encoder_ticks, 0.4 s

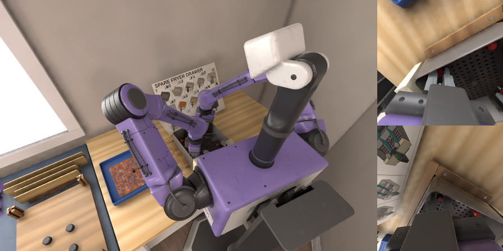R joints 128 10 43 100 -33 -63 117, 472 -47 52, 0 0 -100, -64 -77 0, 17. L joints 143 17 43 134 -45 -50 153, 321 78 52, 0 0 -100, 86 -50 0, 17. Torso joints 727. Base. Camera -137 299 796, 64 -26 -72, -39 -92 -1
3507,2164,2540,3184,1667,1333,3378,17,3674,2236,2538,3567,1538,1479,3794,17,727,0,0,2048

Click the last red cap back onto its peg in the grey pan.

3494,2158,2532,3183,1654,1353,3376,0,3668,2218,2522,3569,1511,1517,3795,0,727,0,0,2048
